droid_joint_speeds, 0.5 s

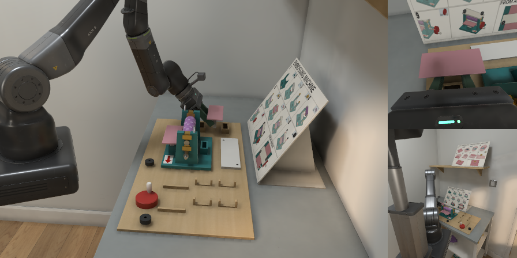R joints -22 60 98 -107 33 -30, 649 139 50, 62 -31 -72, -44 -90 0, 39. Torso joints 504. Base. Camera 153 -971 600, 33 84 -44, 94 -35 3

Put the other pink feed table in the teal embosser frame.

[-0.08, -0.04, -0.18, 1.02, 0.29, -0.38, 0.69, 0.000, 0.000, 0.000, 0.000]
